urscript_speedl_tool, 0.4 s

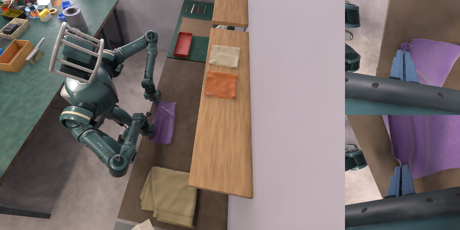R -145 1126 541, 22 97 -3, 97 -22 -13, 2. L -115 1126 800, 22 98 -3, 97 -22 -13, 2. Base. Camera 1929, 0 85 53, 100 0 0

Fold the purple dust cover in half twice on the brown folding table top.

speedl(in_tool([0.000, 0.000, 0.000, 0.00, 0.00, 0.00]), a=5) # right
rq_move(246) # right
speedl(in_tool([0.000, -0.002, 0.001, 0.00, 0.00, 0.00]), a=5) # left
rq_move(247) # left
set_base([0.000, 0.000, 0.000])
